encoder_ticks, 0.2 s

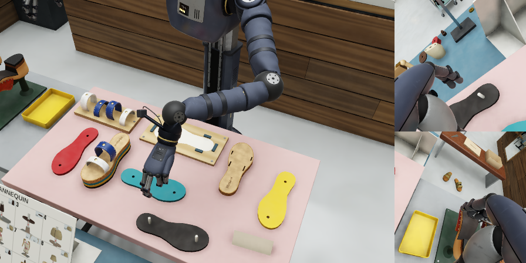R joints 3 109 11 116 95 -61 32, 469 -391 1204, 0 0 -100, 100 0 0, 96, tips 15 -12 123, 21 106 124, 4 106 125, -13 107 122, -28 104 102. L joints 65 43 -64 78 46 -66 45, 685 304 978, 0 0 -100, -98 -18 0, 84, tips 15 3 124, 24 -96 126, 6 -96 125, -10 -41 66, -21 -39 59. Torso joints 756. Base. Camera 1164 813 1919, -55 -41 -73, -60 80 1
2085,3293,2172,3367,3128,1350,2416,96,15,-12,123,21,106,124,4,106,125,-13,107,122,-28,104,102,2789,2542,1318,2939,2568,1294,2559,84,15,3,124,24,-96,126,6,-96,125,-10,-41,66,-21,-39,59,756,0,0,2048

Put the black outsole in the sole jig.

2084,3294,2172,3366,3128,1350,2416,96,15,-12,123,21,106,124,4,106,125,-13,107,122,-28,104,102,2760,2528,1323,2820,2567,1385,2508,84,15,3,124,24,-97,126,6,-96,125,-10,-41,66,-21,-39,60,756,0,0,2048
